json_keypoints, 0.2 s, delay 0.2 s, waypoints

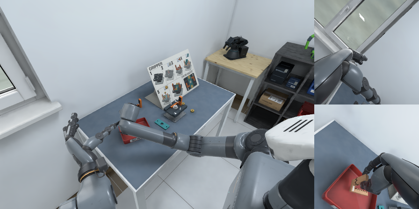R 692 -197 893, 0 -18 -98, 88 -47 8, 5, tips 17 31 124, 25 61 125, 6 45 63, -14 43 56. L 556 68 1204, 39 -92 -1, -91 -39 -14, 96, tips 17 13 122, 29 -106 123, 6 -107 125, -18 -107 121. Camera 198 255 1582, 42 -63 -65, -84 -55 0
{"right": {"points": [692.4, -176.0, 1011.3, 681.1, -191.5, 892.1, 703.5, -203.4, 894.3], "thumb": [17.4, 31.4, 123.6], "index": [24.8, 61.4, 124.8], "middle": [5.6, 45.2, 62.9], "ring": [-13.5, 42.7, 56.4]}, "left": {"points": [508.6, 178.6, 1205.2, 503.2, 45.8, 1195.5, 608.7, 90.9, 1212.3], "thumb": [16.8, 12.6, 122.0], "index": [29.1, -106.0, 123.5], "middle": [5.6, -106.9, 124.6], "ring": [-18.0, -107.0, 121.0]}}

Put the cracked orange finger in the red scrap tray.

{"right": {"points": [693.7, -175.0, 1000.4, 683.8, -192.3, 881.7, 701.3, -201.8, 883.3], "thumb": [21.1, 46.6, 119.3], "index": [23.8, 46.9, 119.0], "middle": [5.6, 45.3, 62.9], "ring": [-13.4, 42.4, 56.8]}, "left": {"points": [508.4, 178.3, 1205.2, 503.1, 45.5, 1195.5, 608.6, 90.7, 1212.3]}}
